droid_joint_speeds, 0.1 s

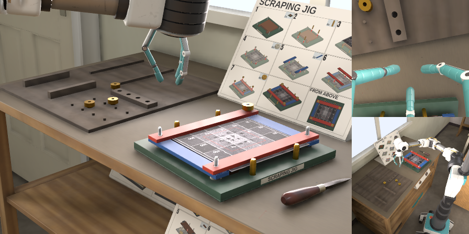R joints 77 50 -72 102 81 -99 106, 599 -279 103, 0 0 -100, 55 -84 0, 43, tips 0 -28 200, 24 14 199, -24 14 200. Torso joints 370. Base. Camera -529 -984 508, 80 49 -36, 52 -85 0

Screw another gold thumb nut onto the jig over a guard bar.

[0.04, -0.30, -0.11, 0.09, 0.04, 0.03, -1.06, 0.76, 0.000, 0.000, 0.000, 0.000, 0.000, 0.000, 0.000, 0.000, 0.000, 0.008, 0.000, 0.000, 0.00]
